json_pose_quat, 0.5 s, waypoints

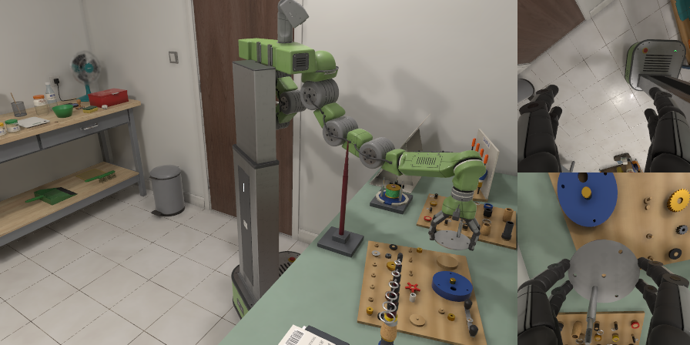R 251 -757 110, 0 0 -100, -59 81 0, 95, tips 19 -55 147, 18 56 147, -18 57 148, -18 -56 148. L 37 471 124, 0 0 -100, 0 -100 0, 126, tips 18 74 147, 18 -74 147, -18 -74 147, -18 74 147. Base. Camera -699 -1466 820, 34 84 -41, 92 -39 -3
{"right": {"position": [0.251, -0.757, 0.110], "rotation": [0.001, -0.309, 0.951, -0.001], "gripper": 0.095, "thumb": [0.019, -0.055, 0.147], "index": [0.018, 0.056, 0.147], "middle": [-0.018, 0.057, 0.148], "ring": [-0.018, -0.056, 0.148]}, "left": {"position": [0.037, 0.471, 0.124], "rotation": [0.000, -1.000, 0.000, 0.001], "gripper": 0.126, "thumb": [0.018, 0.074, 0.147], "index": [0.018, -0.074, 0.147], "middle": [-0.018, -0.074, 0.147], "ring": [-0.018, 0.074, 0.147]}, "base": [0.000, 0.000, 0.000]}

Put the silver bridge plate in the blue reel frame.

{"right": {"position": [0.251, -0.759, 0.110], "gripper": 0.080, "thumb": [0.019, -0.039, 0.148], "index": [0.018, 0.032, 0.148], "middle": [-0.018, 0.032, 0.148], "ring": [-0.018, -0.032, 0.148]}, "left": {"position": [0.036, 0.470, 0.125], "rotation": [0.001, -1.000, 0.000, 0.000]}, "base": [0.002, 0.012, 0.003]}
